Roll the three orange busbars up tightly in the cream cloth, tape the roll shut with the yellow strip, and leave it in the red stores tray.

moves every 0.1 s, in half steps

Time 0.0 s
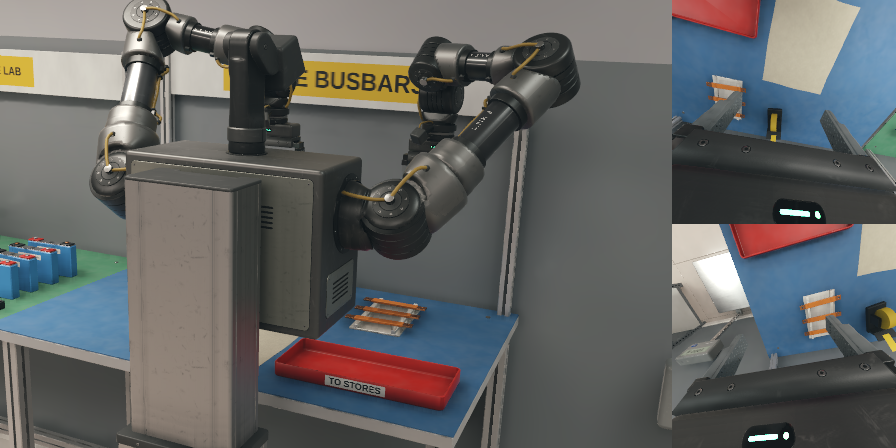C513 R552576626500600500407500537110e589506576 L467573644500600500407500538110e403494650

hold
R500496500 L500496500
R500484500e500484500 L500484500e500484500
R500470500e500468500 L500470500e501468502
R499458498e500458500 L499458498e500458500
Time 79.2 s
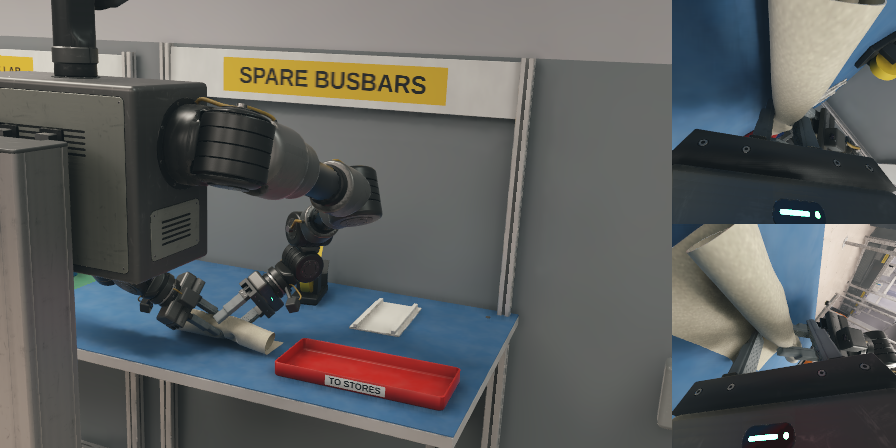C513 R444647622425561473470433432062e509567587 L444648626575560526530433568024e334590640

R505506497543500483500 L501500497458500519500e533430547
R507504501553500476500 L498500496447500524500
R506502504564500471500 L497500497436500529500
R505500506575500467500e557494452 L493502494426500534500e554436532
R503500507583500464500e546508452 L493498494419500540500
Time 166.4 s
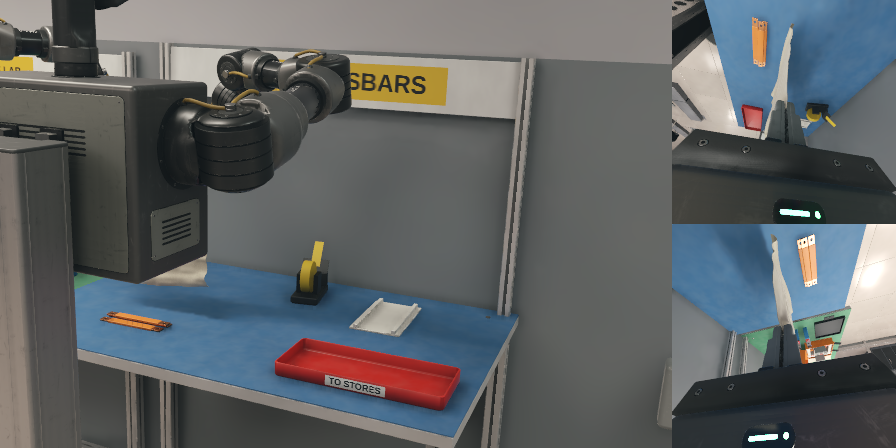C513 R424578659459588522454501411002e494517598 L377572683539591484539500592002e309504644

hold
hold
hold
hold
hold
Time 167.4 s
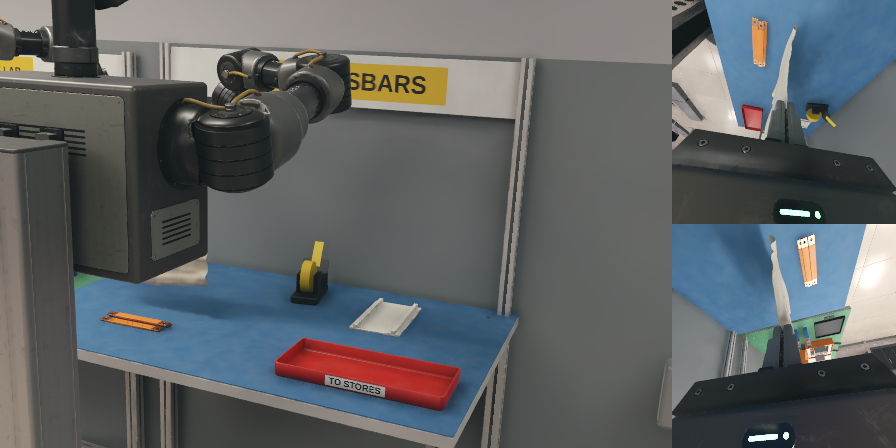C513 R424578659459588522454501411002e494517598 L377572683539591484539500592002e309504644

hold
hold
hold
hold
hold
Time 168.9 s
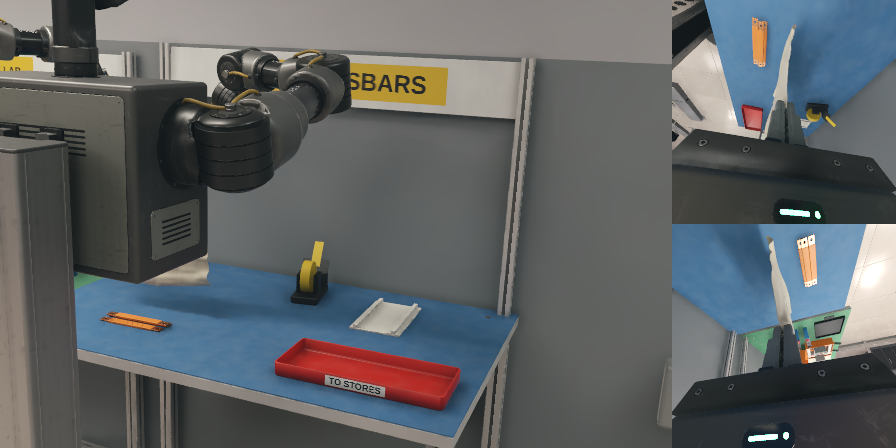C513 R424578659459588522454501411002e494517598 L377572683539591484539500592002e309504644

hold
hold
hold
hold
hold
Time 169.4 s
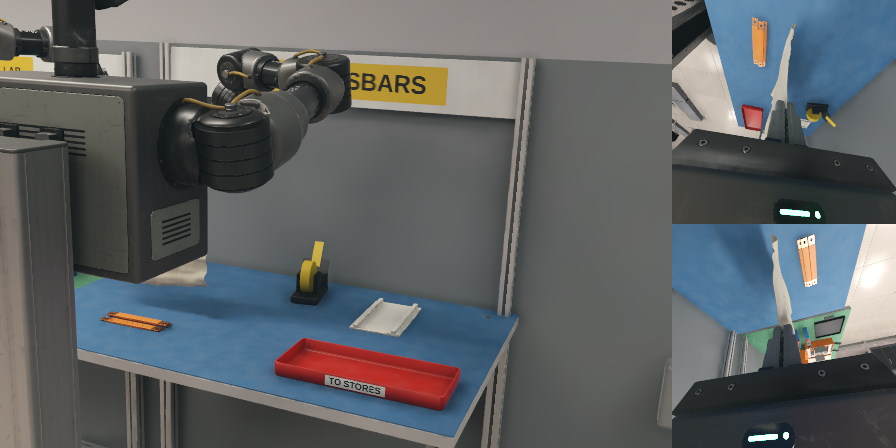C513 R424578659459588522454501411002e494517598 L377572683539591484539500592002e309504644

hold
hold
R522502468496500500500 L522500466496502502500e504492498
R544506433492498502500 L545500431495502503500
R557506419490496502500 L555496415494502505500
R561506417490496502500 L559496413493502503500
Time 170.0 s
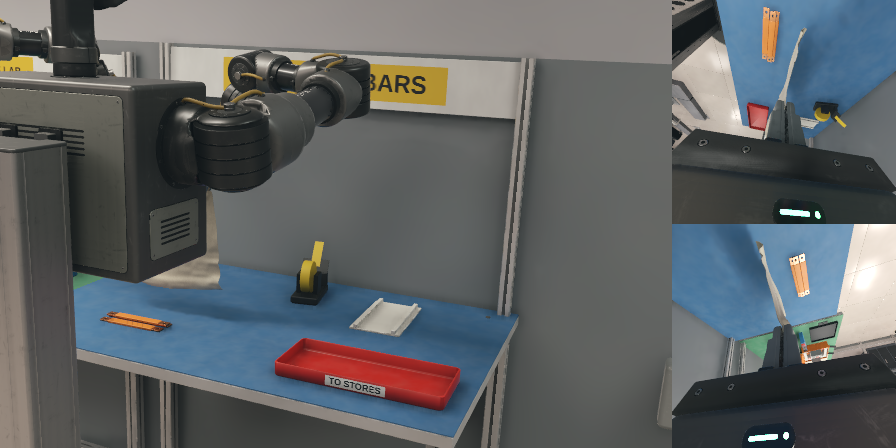C513 R431579648458589518455497411002e505518594 L384573671537591481539503592002e309503644

R557508419491496500500 L555498415493502503500
R551508424491496500500 L550500417490500502500
R547508425489496501500 L547500421490500502500e526496508
R544508424489496501500 L545500422492502502500e528494507
R540508424490496502500 L541500422493502503500
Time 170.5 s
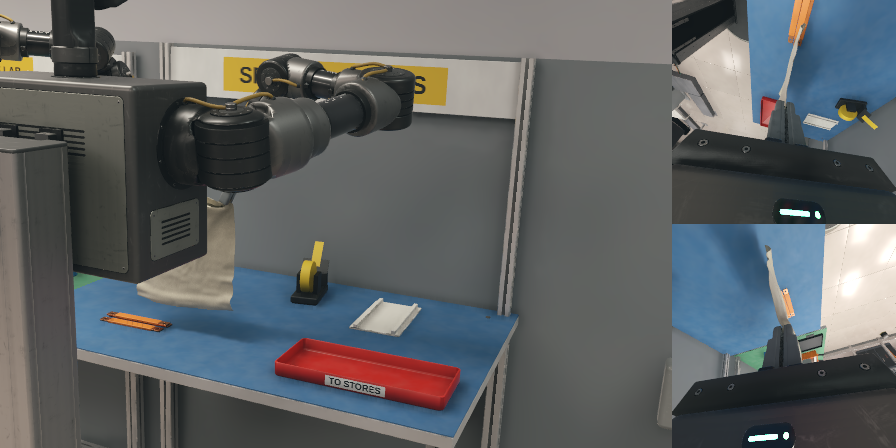C513 R445581628457590510458490410002e523521583 L398573650534590474540511591002e314503646

R536508426490496502500e548506460 L537500423491502504500
R529506429490498502500e540502462 L529502429490502502500
R522506433492500502500 L519504432492500502500
R513506437493498503500 L514506434492500502500
R510506436491498504500 L512506435493500503500
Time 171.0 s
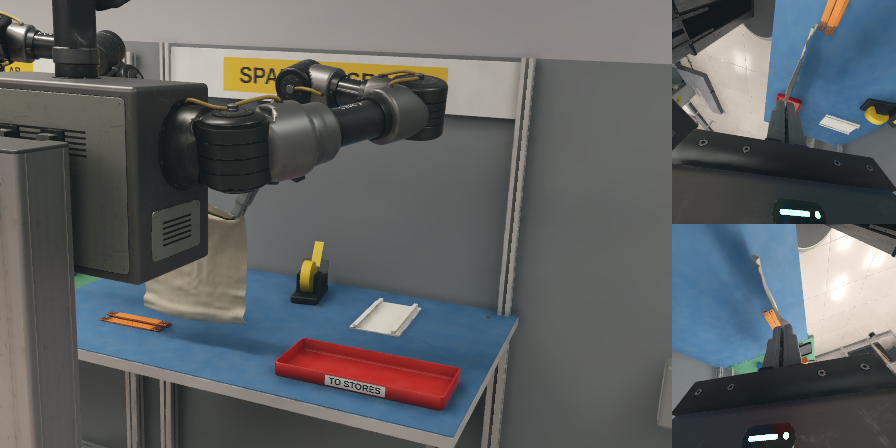C513 R453583609455589503459483410002e535524572 L405574630532589468540518590002e320503648

R513506437491500504500 L513504437491500504500
R514506439491500504500 L513504437491500504500
R512508440491500504500 L512508440493500503500e520500506
R509510447492498502500 L509510447492500502500e520498504
R507516464 L506516464e519510507
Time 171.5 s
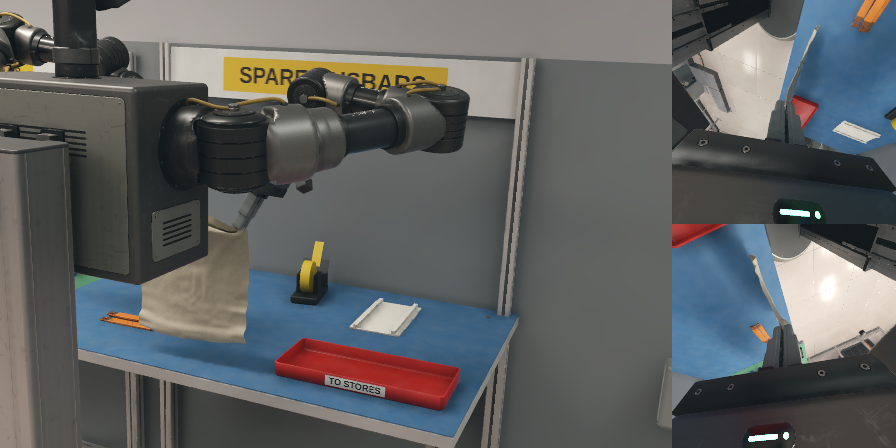C513 R456585592452588496460475412002e542527564 L409576614529588462539525588002e326504650

R506524484498500501500 L506524484498500501500e518516509
R506532499500500500500 L506532499500500500500
R509536511502500499500 L508536512502500499500
R510540517504500498500 L509538520504500498500
R512540521505500497500 L511540524505500497500
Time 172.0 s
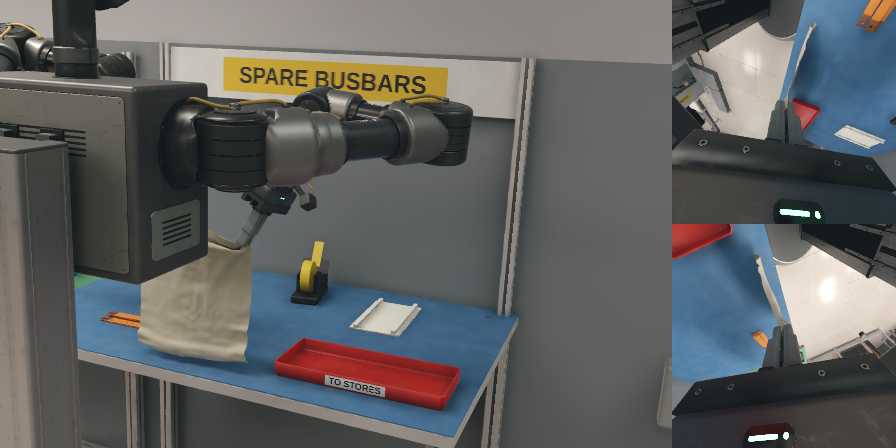C513 R458593592452588496460475412002e543534562 L411583613529588462539525588002e330509652

R514542531507500497500 L513544534507500497500
R518546538507500497500 L517548543507500497500
R520550544509500496500 L520550548509500496500
R522552547509500496500e494522507 L522550552509500496500e519522507
R522550547508502494500 L522550552509500496500
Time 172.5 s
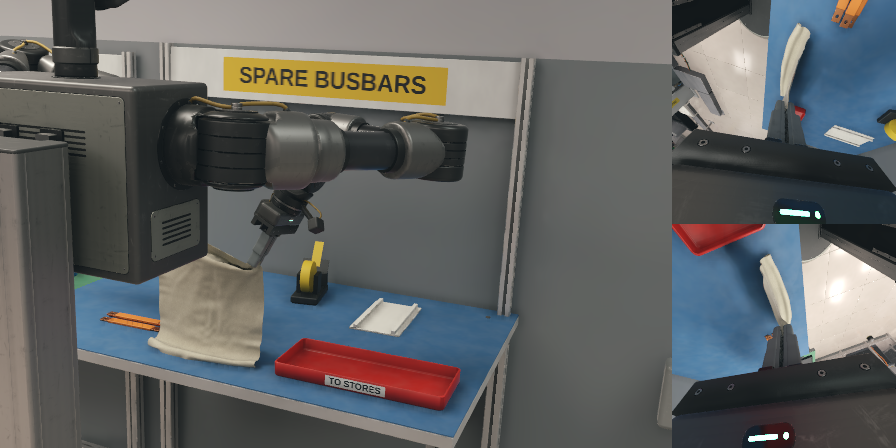C513 R463607603455589503460483410002e542541564 L416598625532589468541517590002e334517655

R522550547511502495500 L523552551511500495500
R522552547511500495500 L522554552512500497500
R523552549511500495500 L522554553512498497500
R523552551511500495500 L525554554511498495500
R523552551511500495500 L526554556509500496500
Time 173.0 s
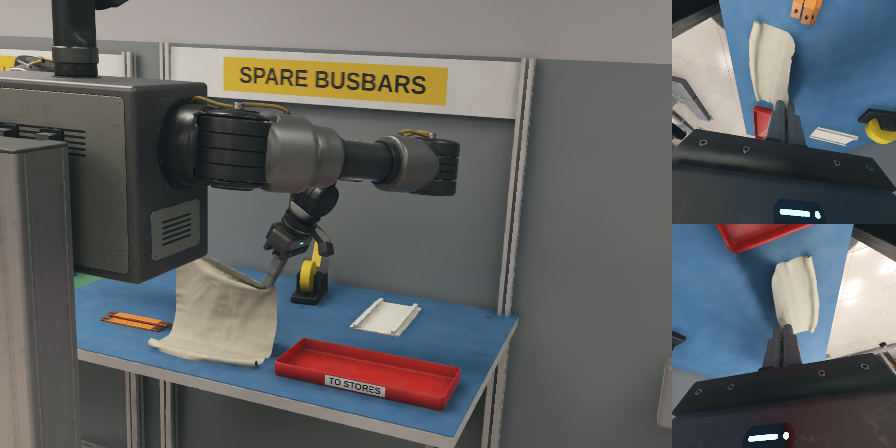C513 R469621616459590511459492409002e540549566 L422612640535591477541508591002e340526657

R523552549509500496500 L524554557509500496500
R525552550509502496500 L523554555511500495500e525532502
R523550549507502497500 L523554555509500496500e529532500
R523550549505500497500 L524556557505498497500e534532502
R522550547 L526556556
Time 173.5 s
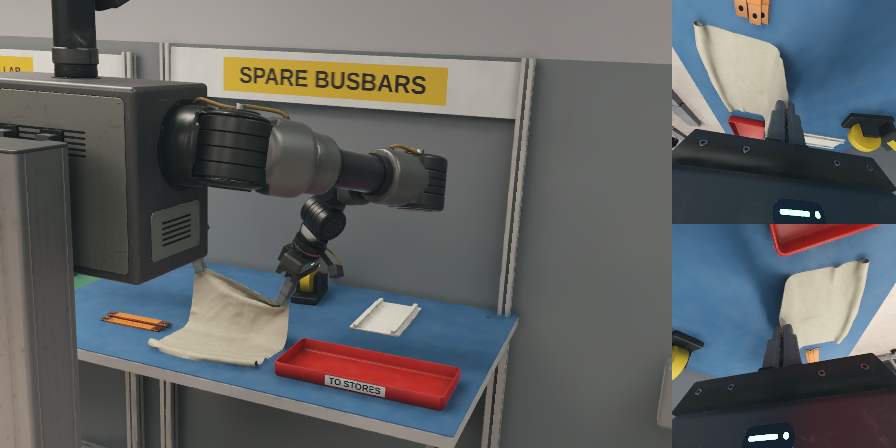C513 R475636629461591517459499409002e535556569 L429628655538591482541501591002e348536658

R522548547 L527556558
R522548547 L525558559502500499500
R522544547 L524556557
R518540540 L521552550
R513534534 L517548543
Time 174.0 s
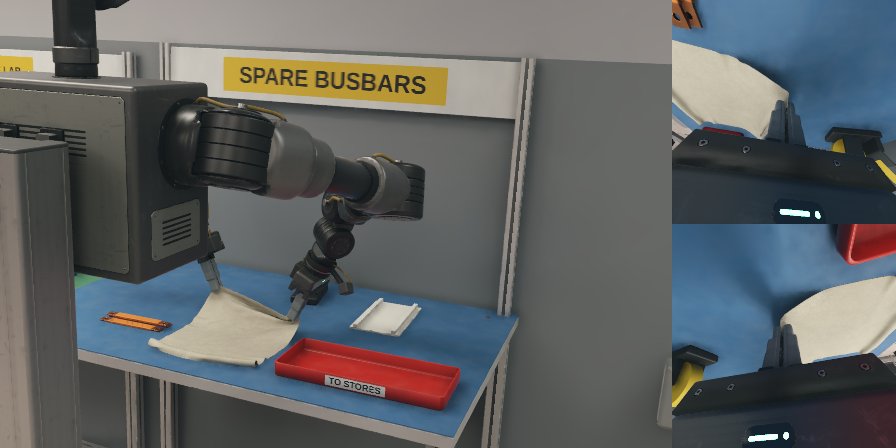C513 R481649642461591517459499409002e527562576 L436643670538591482541500591002e361547656

R511526528 L516544535
R511522524 L513540529
R510520522 L511540528
R509518520 L512538525
R506510513 L507522515
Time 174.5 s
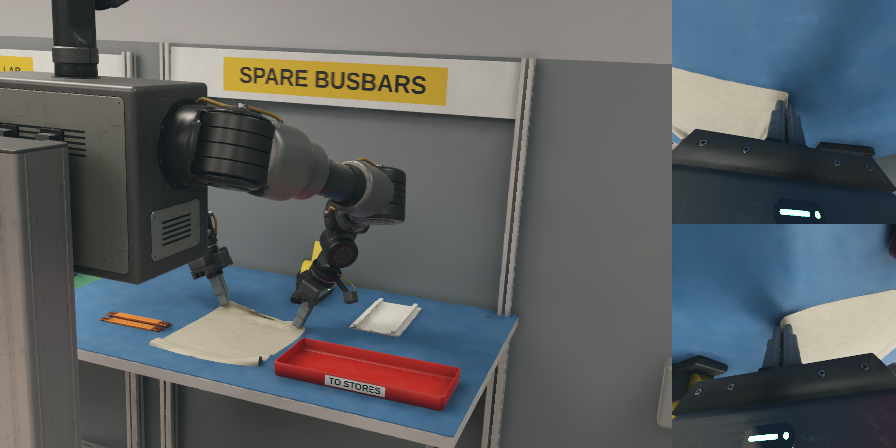C513 R483655648461591517459500409002e520565581 L440655678538591483541500591002e374558651

R502504504
hold
hold
R503502507 L502502508
R507500515 L505502515
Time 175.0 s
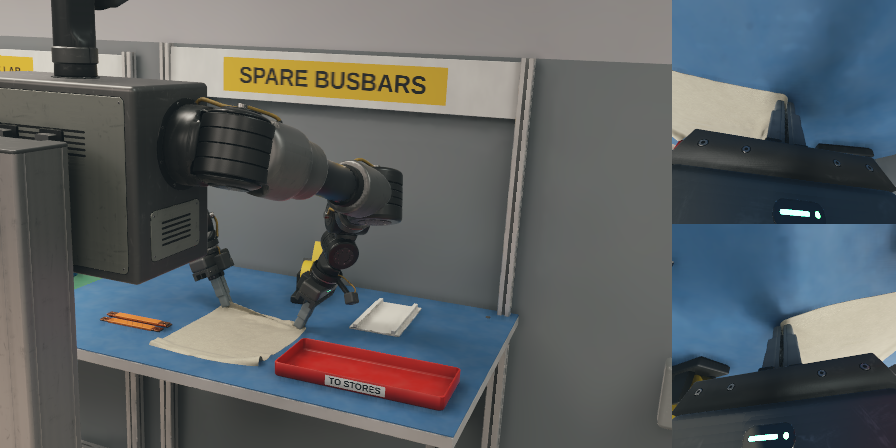C513 R484656649461591517459500409002e519565582 L440656679539591483541500591002e375559650

R508500518 L508500518
R508500516502500499514 L508500516500500500514
R505500511 L505500511
R504500509499500498518 L502500508500500500520
R506500513 L503502512
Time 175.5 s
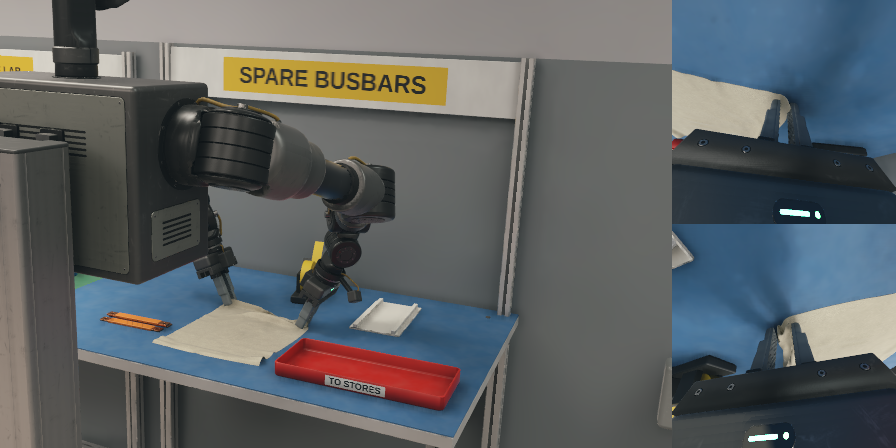C513 R486656653462591517459500409022e515565585 L441656683538591482541500591020e380561647

R508498518502500499500 L507500519502500499500
R514500525505500497500 L510496526505500497500
R518500529511500495500 L512492532511500495500
R521498532513500494500 L505482524514500496500
R524490533511500495500 L498466514511500495500
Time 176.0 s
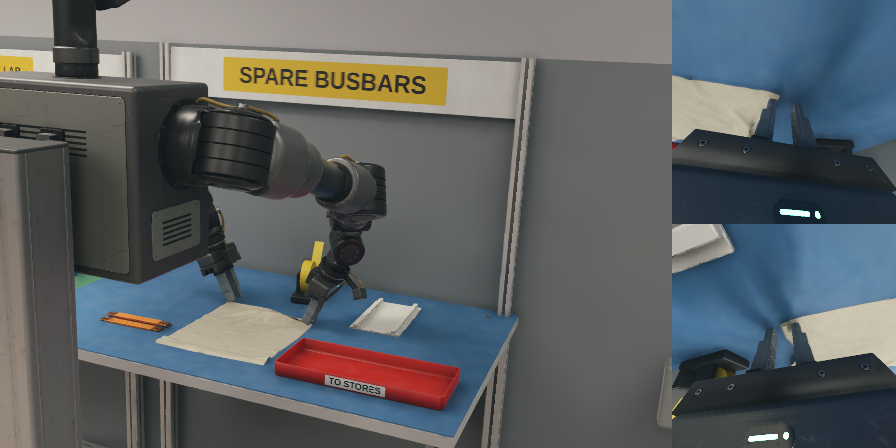C513 R489656659464591522459506409022e511565587 L443655689540591487541495591022e383562646

R515470524504500498500 L492450497504500498500
R505450506496500500500 L485442483496500502500
R496438478487502500500 L478440466492500510500
R493438457483502497500e539446493 L472446458490500516500
R496458467488500497500 L482466471492500512500
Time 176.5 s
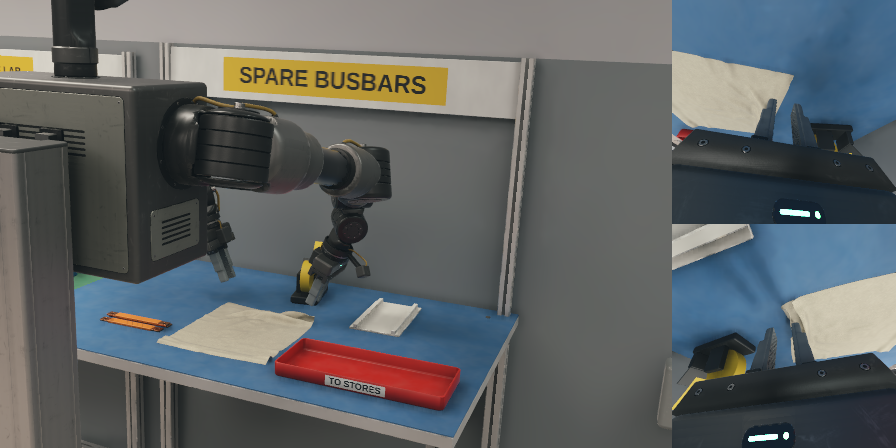C513 R491643658466592518459503409022e515555588 L439639684536592486541498591022e372547653

R498486486 L494488487
hold
hold
hold
hold
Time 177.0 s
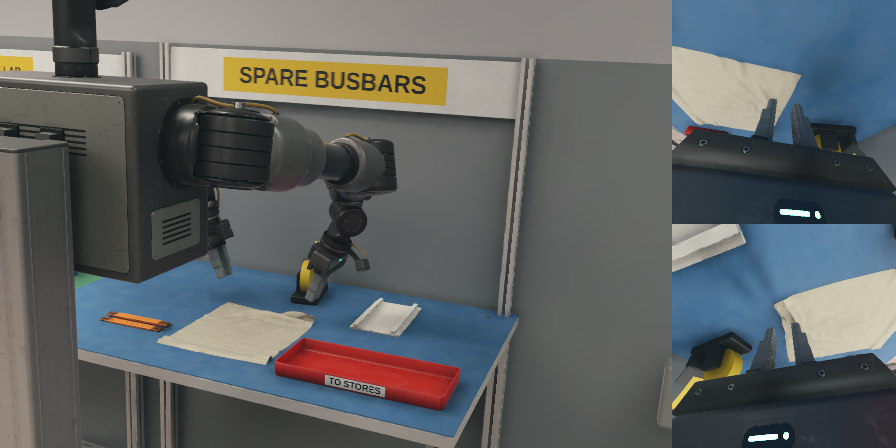C513 R491641657467593516459501409022e516553588 L438638683534593485541500591022e372545653

R500498496
hold
L500500500
R498500501
hold
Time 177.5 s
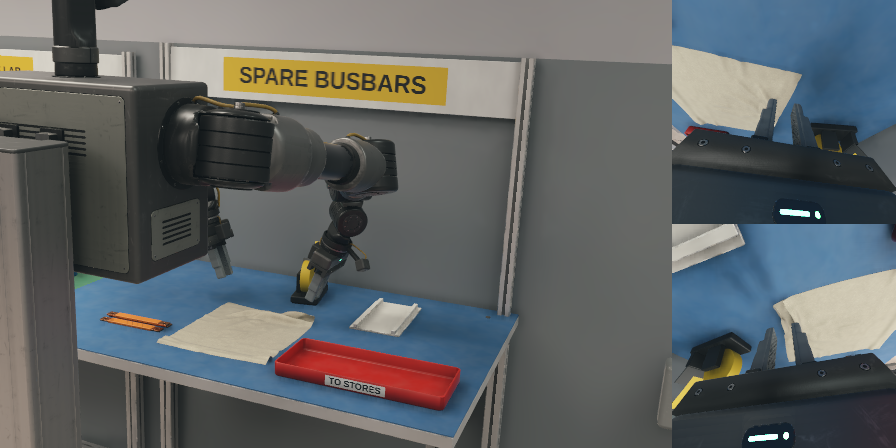C513 R491641657467593516459501409022e516553587 L438638682534593485541500591022e372545653

hold
R480514500494500487500 L464478475503500507518e459460517
R461528502488500475500 L429462451508500516500e424434522
R451530503486500469500 L409468441508500518500
R451530503485500467500 L404484434508500518500
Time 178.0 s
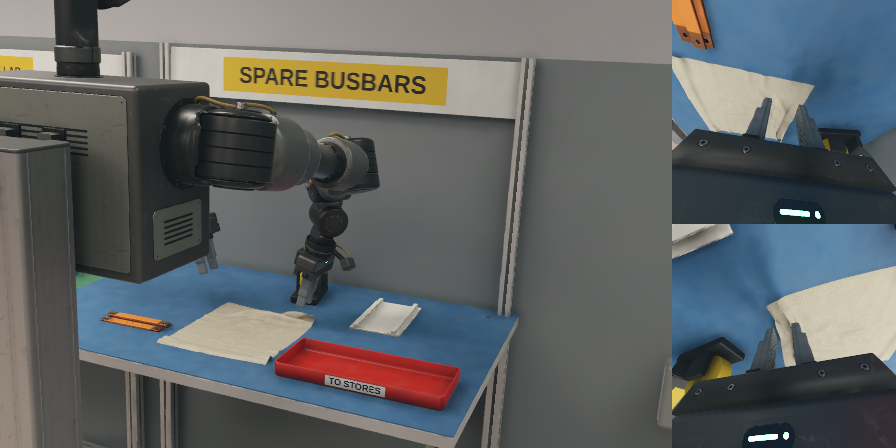C513 R484646657480598509459500409022e504554594 L426633674525596489541500591040e359536657

R453532504485500467500 L406494431507500519500
R460530503487500471500 L410496429507500521500
R477516502493500481500 L410498429507500521500e458474500
R491504500 L408496430507500519500e460472499
L407496428507500519500
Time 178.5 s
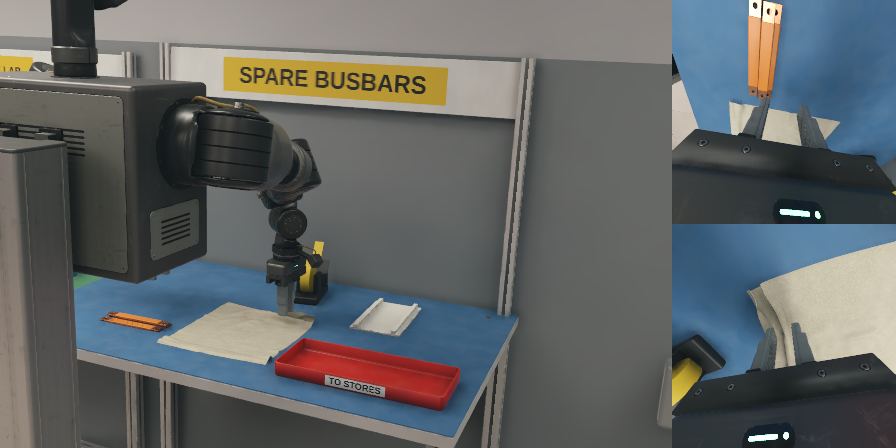C513 R476651658501600500459501409022e480557601 L401631655509600497541499591040e344529657

L417498435507500519500
L446500459504502514500
L481500487
hold
hold
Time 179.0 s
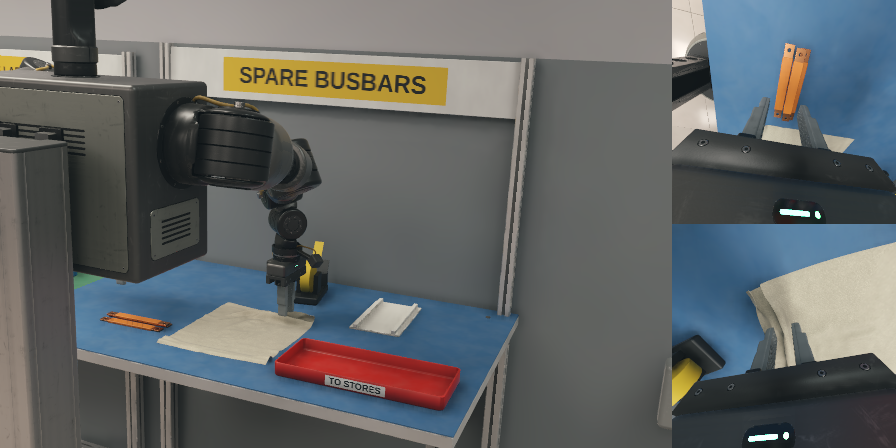C513 R476651658501600500459501409022e479557601 L389631646500600500541500591040e340527657

hold
hold
R499504498
R498516501
R496522502
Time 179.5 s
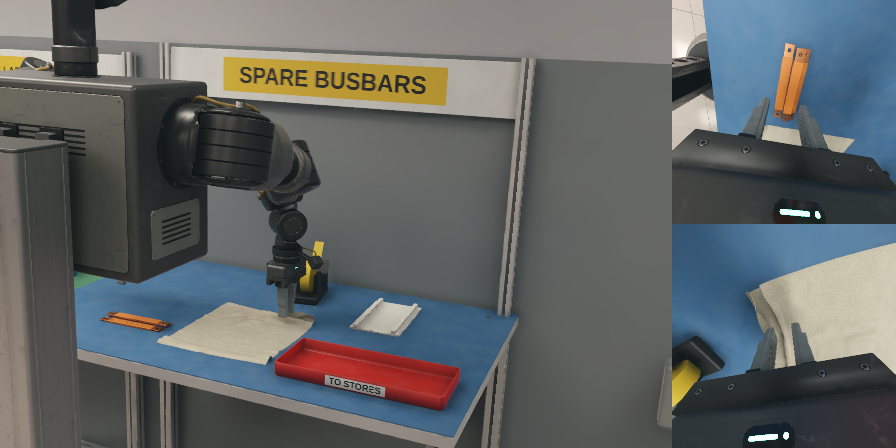C513 R476653658500600501459501409022e478559601 L389631646500600500541500591040e340527657

R496522502
R500518500
R500516500
R502512499
R500510500
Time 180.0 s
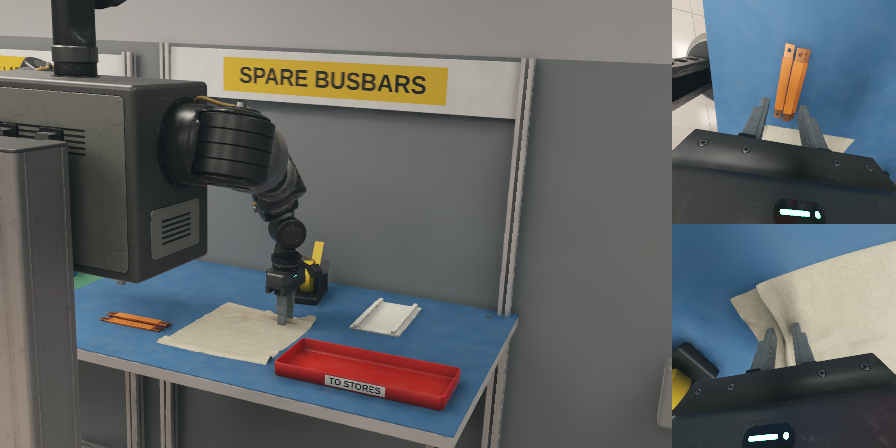C513 R476657658500600500459501409022e472563600 L389631646500600500541500591040e340527657

hold
R500508500
hold
hold
R500506500500500500506
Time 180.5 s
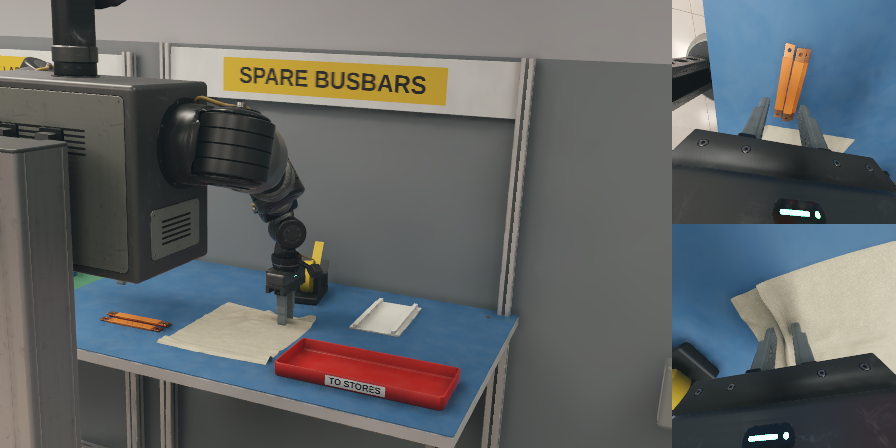C513 R476657658500600500459500409022e471564600 L389631646500600500541500591040e340527657

R501506502
R502506504500500500513
R501506502
R501506502500500500507
R503506505
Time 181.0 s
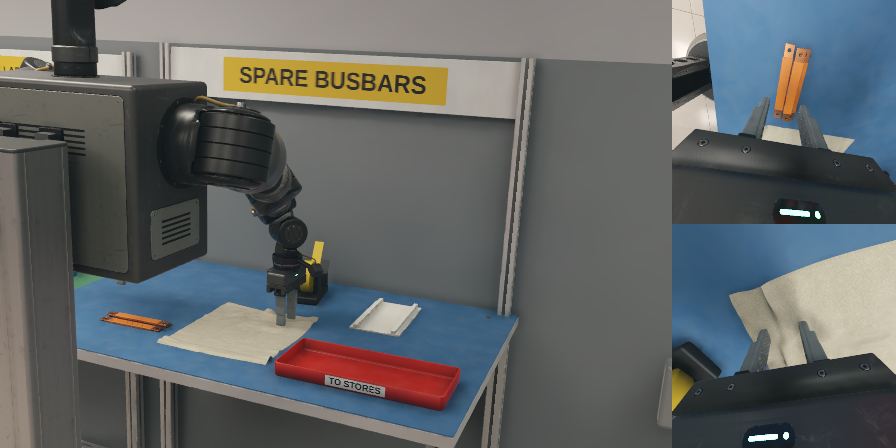C513 R476657659500600500459500409042e469564600 L389631646500600500541500591040e340527657

R503508505500500500506
R503508507
R503506507
R504508509
hold
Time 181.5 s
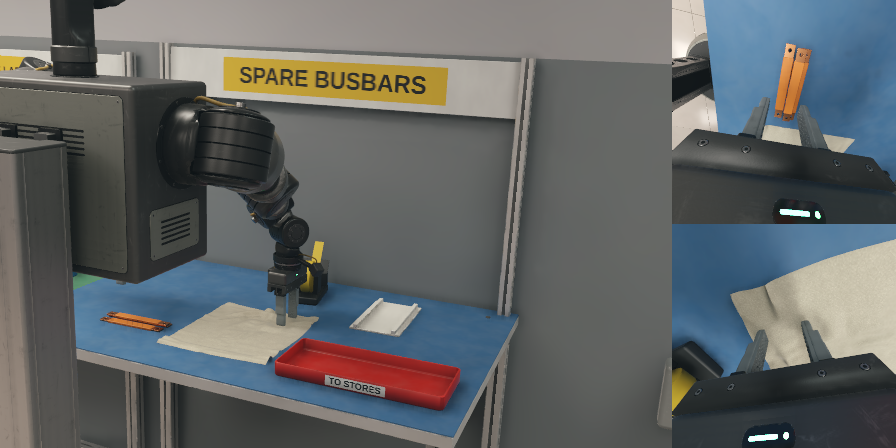C513 R476657660500600500459500409047e468565600 L389631646500600500541500591040e340527657

R504506505
hold
hold
hold
hold
R504480498e531464510
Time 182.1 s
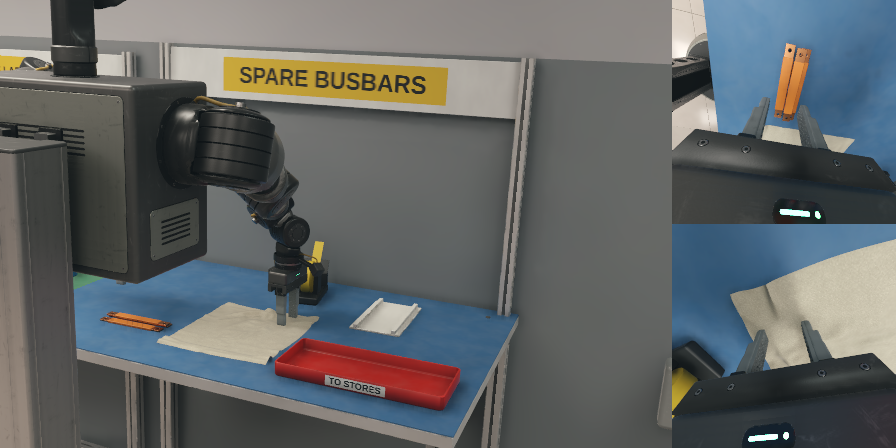C513 R477657660500600500459500409048e468565600 L389631646500600500541500591040e340527657

R505458491e567434516
R504448476500502500500e601426504
R501446455e617438490
R499444441500500500522e616448475
R501448425500498500500e611460469
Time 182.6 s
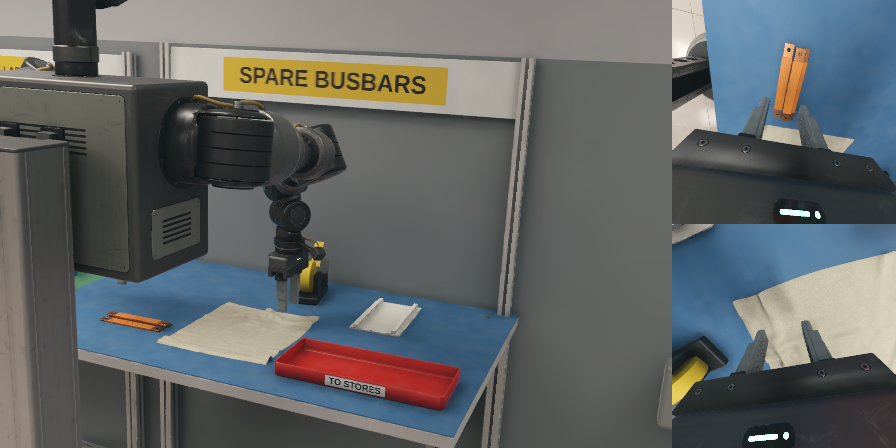C513 R477645652501600500458501409048e494549599 L389631646500600500541500591040e340527657

R500456410e605470460
R501462402e595476454
R501466398e579476457
R501466396e566462461
R502466394e558458462
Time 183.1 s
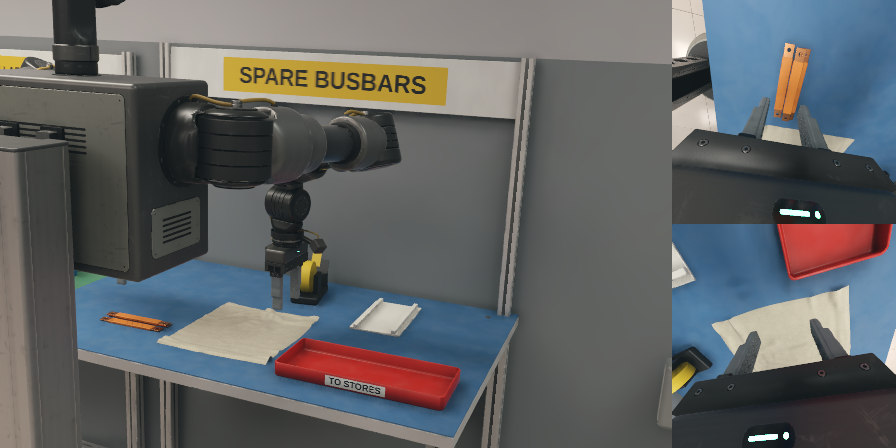C513 R477635629501600501459501409070e518540588 L389631646500600500541500591040e340527657

R502466394498500501500e552458465
R501472411e536456472
R501486449e514476487
Re505492497
R499502498
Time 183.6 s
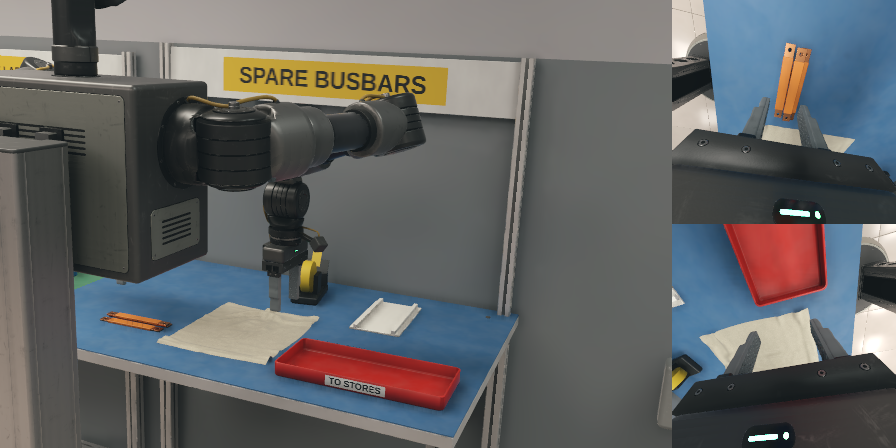C513 R478628608500600501459501409070e525533582 L389631646499600500541500591040e340527657

R500502500
L503514501500498500492
L510538507500496500500
L514564511500494500500
L516572515500494500500
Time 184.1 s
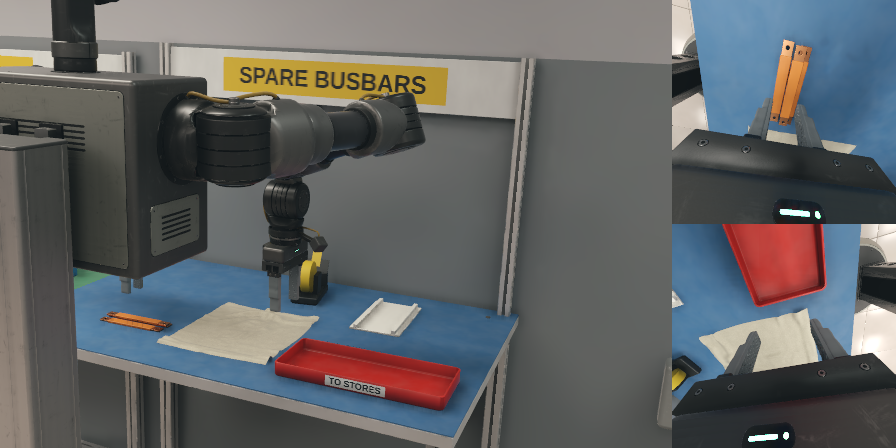C513 R478628608500600501459501409070e525533583 L391639648499600500539500592032e343533658

L513568514502494499500
L510556508e504556498
L505542502e497552497
L500534500
L500524500
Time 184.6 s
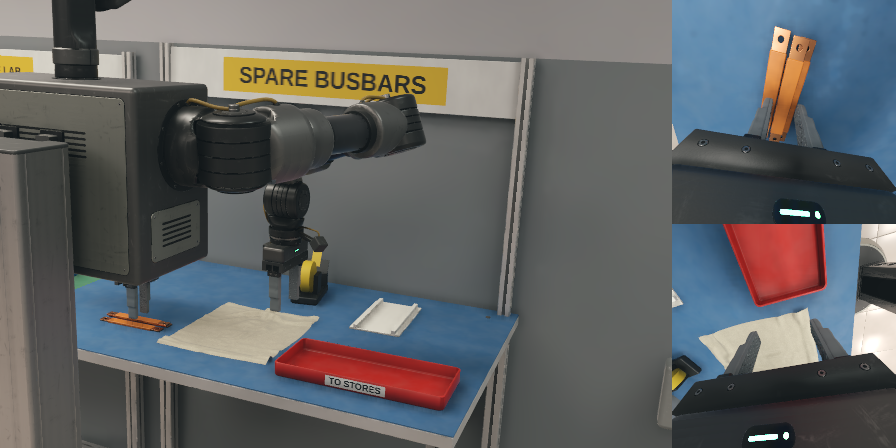C513 R478628609500600501459501409070e526533582 L393653650500600500536500593032e345547657

L499514498
L500504500
hold
L499500498500500500468
hold
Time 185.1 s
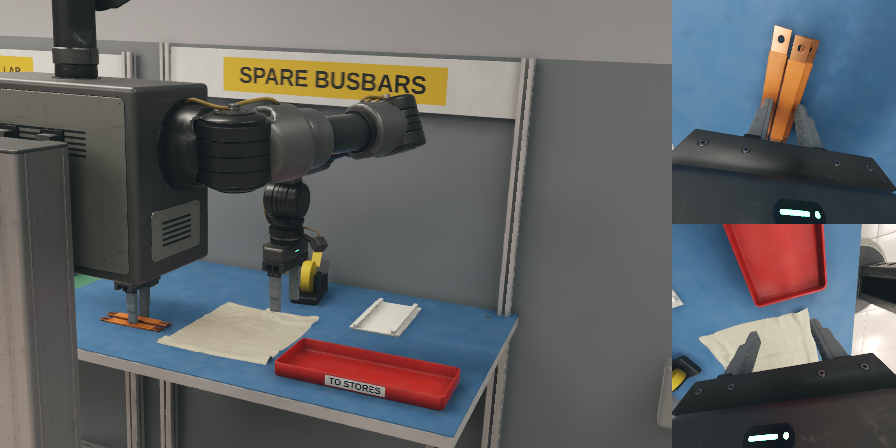C513 R478628608500600500459501409070e526533582 L393655650500600500536500593032e346548657

L500500500
hold
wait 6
L499500503
hold
hold
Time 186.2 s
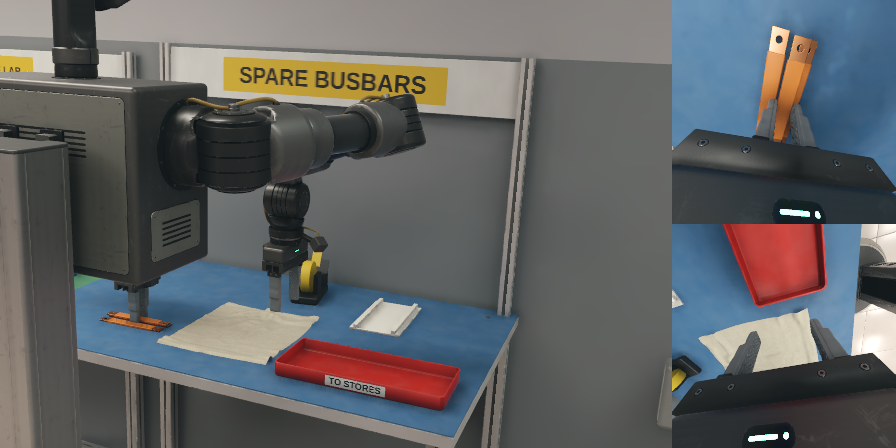C513 R478628608500600500459501409070e526533582 L393655650500600500536500593020e345548657

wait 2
L500498500
L502498504
L502498510
L503498512
L502500510
hold
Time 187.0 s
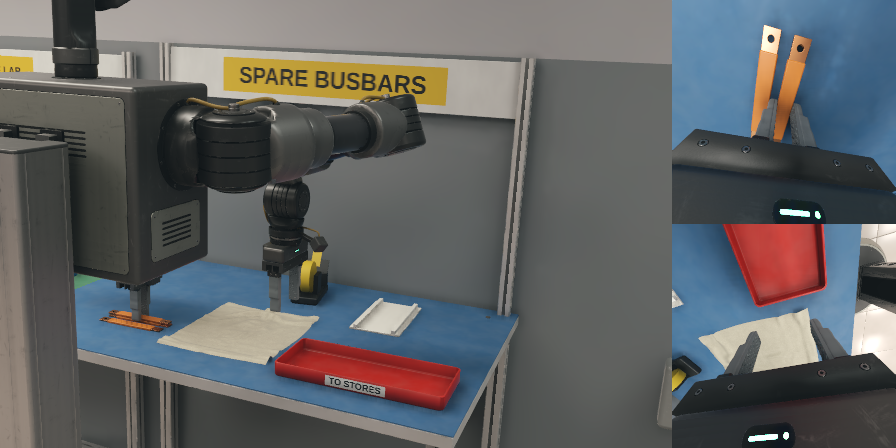C513 R478628609500600500459501409070e526533582 L394655652500600500536500593020e346548657

L501502502
hold
L500500500500500500535
hold
hold
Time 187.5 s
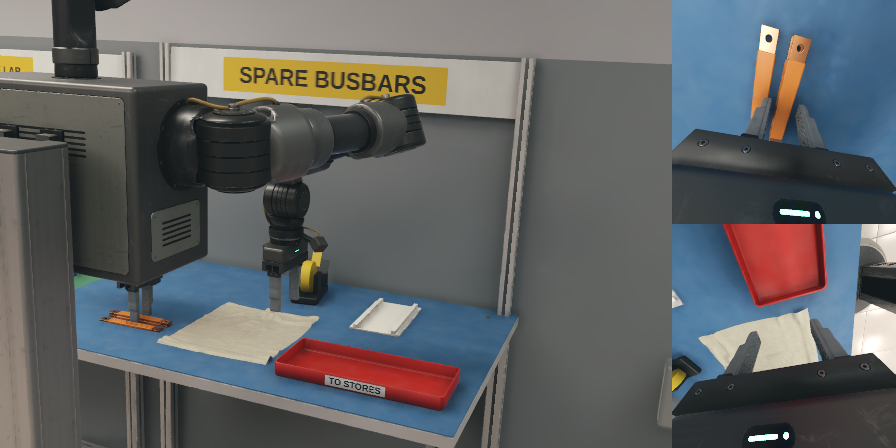C513 R478629609500600500459501409070e526533582 L394655653500600500536500593043e346548657

hold
hold
hold
hold
L499502503
L499504503
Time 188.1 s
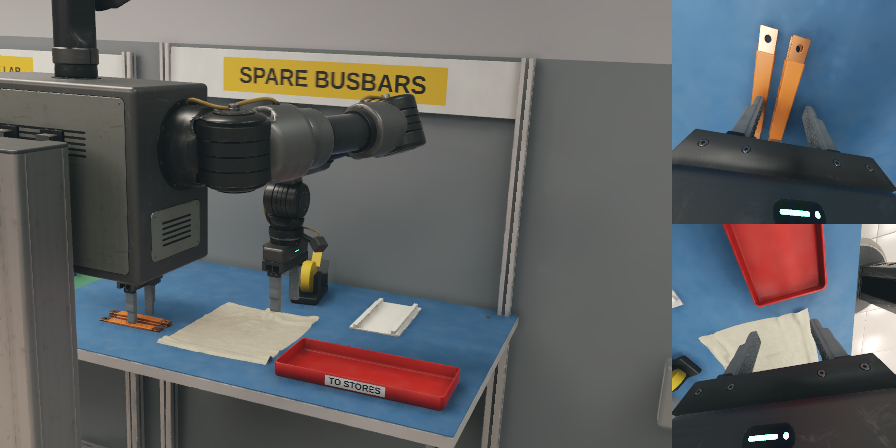C513 R478628608500600500459501409070e526533582 L394656653500600500536500593055e346548657

L498504501
hold
L498504501
hold
L497504497
L495504494
L494504487
L492504484500502500500
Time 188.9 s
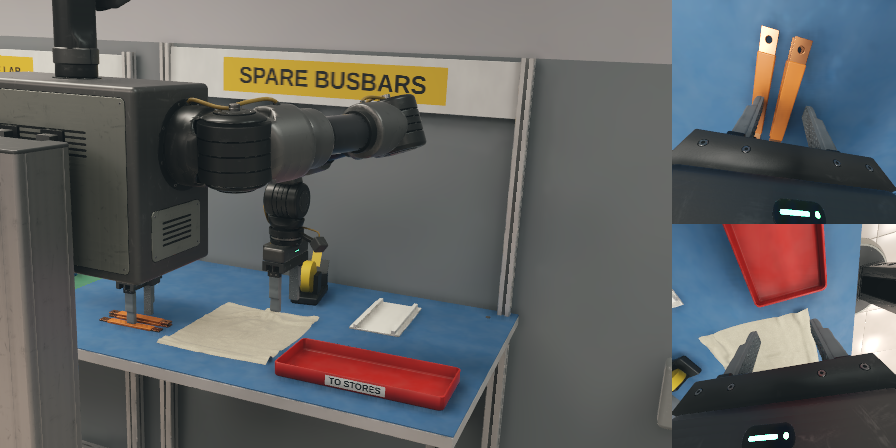C513 R478629609500600500459501409070e526533582 L393656652500600500536500593055e345548657

L492504484
L493504490
L497504493
L498502496
L500492500
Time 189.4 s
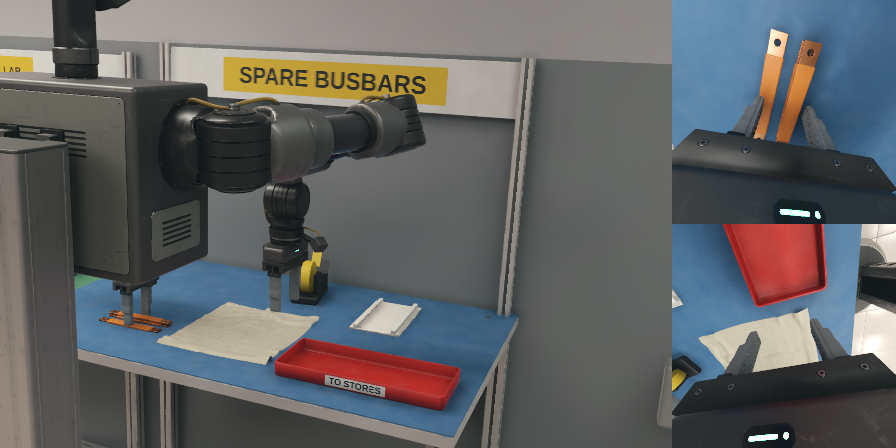C513 R478629608500600500459501409070e526533582 L392656650500600500537500593055e344549657

L502482504500498500479
L508476512
L511480515
L509488514
hold
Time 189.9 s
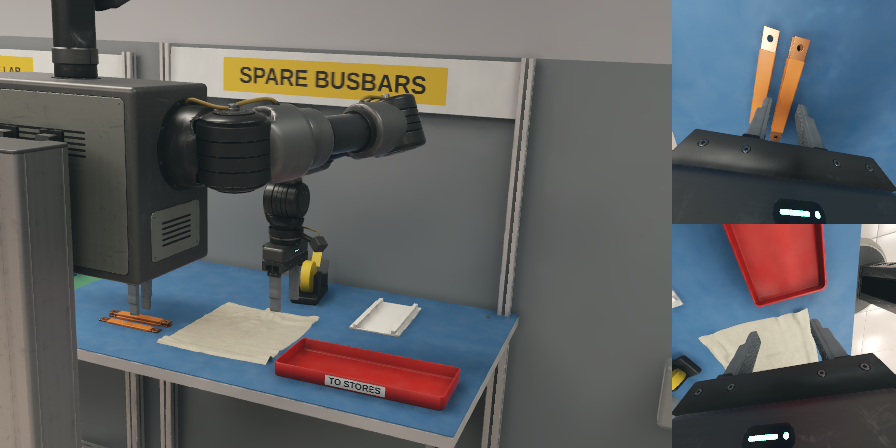C513 R478628608500600500459501409070e526533582 L394651652500600500536500593034e345546657

L500500500
hold
hold
hold
hold
L500500500500500500492
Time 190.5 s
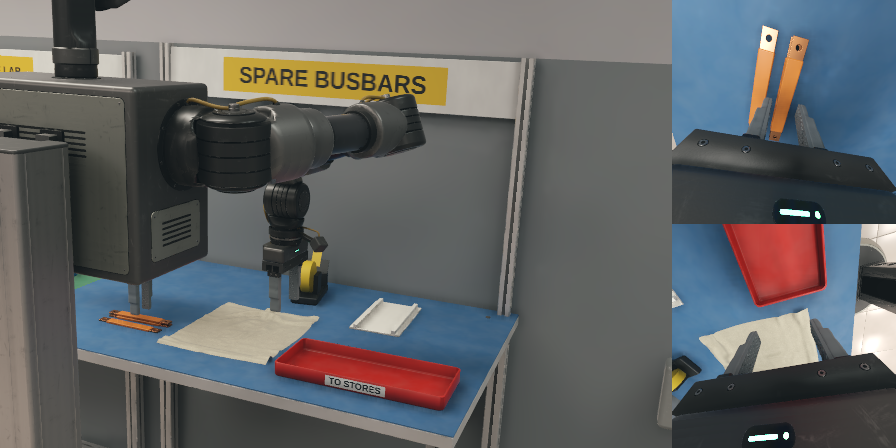C513 R478628608500600500459501409070e526533582 L394651653500600500536500593034e345546657

L498502501
L498514501
L498524501
L500524500e513510499
L500520500e513508499
